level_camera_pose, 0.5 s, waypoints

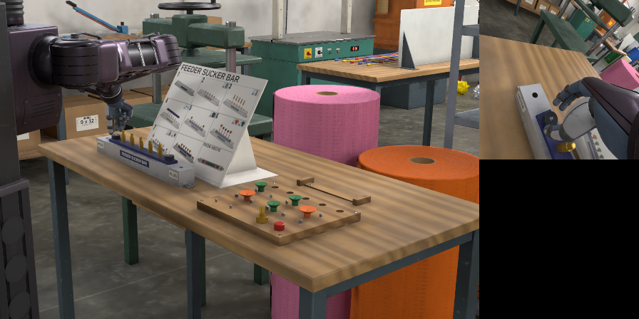R -366 468 1997, -8 100 2, 30 0 95, 33, tips 13 17 105, 20 62 105, 5 62 105, -8 34 55, -19 34 49. Base. Camera 550, 0 27 96, 100 0 0
R408617749492600502530500595033t500500500i500500500m500500500r500500500l500500500 B500500500

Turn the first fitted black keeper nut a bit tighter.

R409617749492600500498500600032m501500500r500500501l501499502
